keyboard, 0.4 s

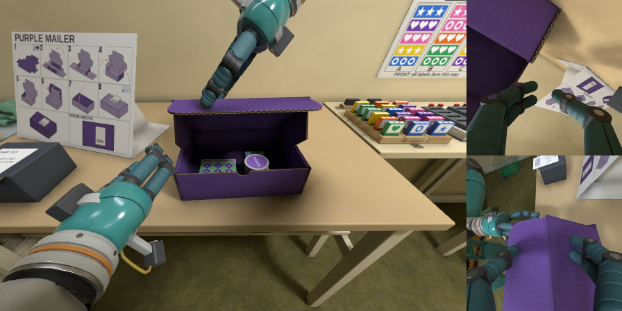R -33 88 265, -61 76 -23, -4 26 96, 74, tips 0 -46 145, 12 45 147, -12 45 147. L -142 178 208, -9 17 98, -87 46 -16, 20, tips 0 20 145, 12 -18 146, -12 -18 146. Base. Head 0 38. Camera 1044, 0 61 79, 100 0 0

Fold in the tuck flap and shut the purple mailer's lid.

R> x1 L> a18 f8 w18 k13 e6 l23
